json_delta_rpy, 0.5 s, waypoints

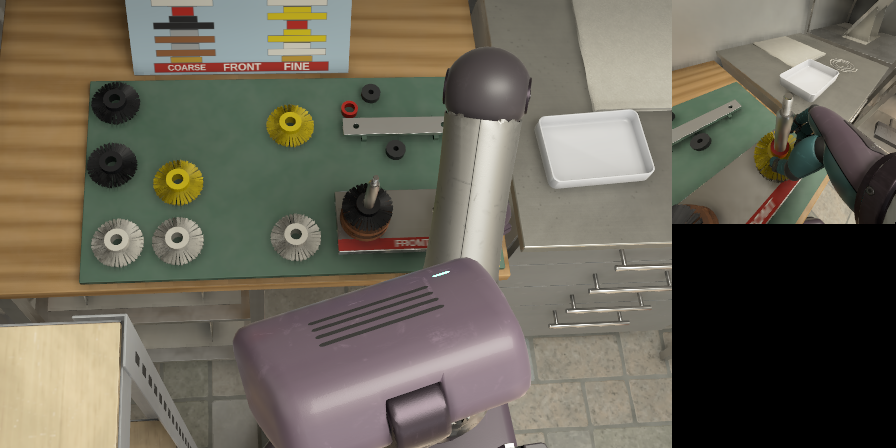R 412 -168 98, 45 19 -87, 39 -92 0, 22, tips 16 22 125, 15 73 125, 7 44 65, -10 42 57, -22 41 52. Base. Camera -134 249 1411, 37 -13 -92, -15 -99 8

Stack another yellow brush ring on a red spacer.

{"arm": {"position": {"x": 0.4, "y": 0.5, "z": 11.5}, "grip": 0.34, "thumb": {"thumb_x": -1.5, "thumb_y": -7.4, "thumb_z": 0.0}, "index": {"index_x": 0.0, "index_y": 6.7, "index_z": 0.0}, "middle": {"middle_x": -1.0, "middle_y": -0.3, "middle_z": 8.9}, "ring": {"ring_x": 0.1, "ring_y": -1.6, "ring_z": 6.7}, "little": {"little_x": 0.3, "little_y": -1.5, "little_z": 5.6}}, "base": {"forward": 0.0, "left": -0.1, "turn_left": 0.0}}
